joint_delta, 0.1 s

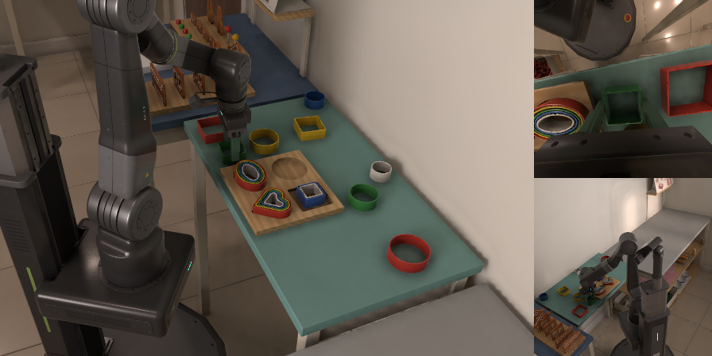R joints -73 14 109 0 57 45, 220 296 27, 0 0 -100, -46 89 0, 59. Torso joints 320. Base. Camera 480 -819 877, -11 76 -64, 98 18 4

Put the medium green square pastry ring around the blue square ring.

R511478481500540489490
